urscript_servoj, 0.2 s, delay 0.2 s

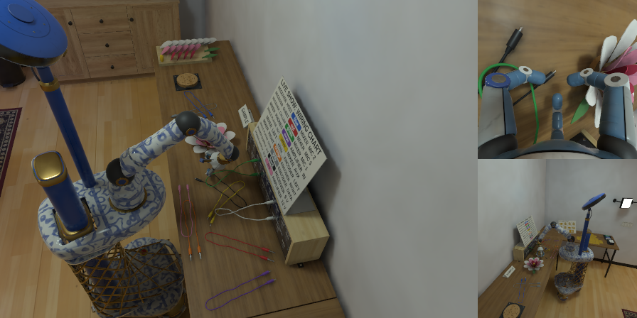R joints 14 49 8 100 35 50 -79, 497 73 48, -13 55 -82, 75 60 28, 36, tips 0 -29 133, 21 12 131, -21 12 131. Torso joints 581. Base. Camera -65 -997 1430, 38 56 -74, 86 -52 5
servoj([0.2393, 0.8600, 0.1315, 1.7510, 0.6145, 0.8744, -1.3776])
rq_move(190)
set_thumb([0.000, -0.029, 0.133])
set_index([0.021, 0.012, 0.131])
set_middle([-0.021, 0.012, 0.131])
set_torso([0.581])
set_base([0.000, 0.000, 0.0000])

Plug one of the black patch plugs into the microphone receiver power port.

servoj([0.2383, 0.8927, 0.1469, 1.7668, 0.6472, 0.8128, -1.3826])
rq_move(197)
set_thumb([0.000, -0.026, 0.132])
set_index([0.021, 0.013, 0.132])
set_middle([-0.021, 0.013, 0.132])
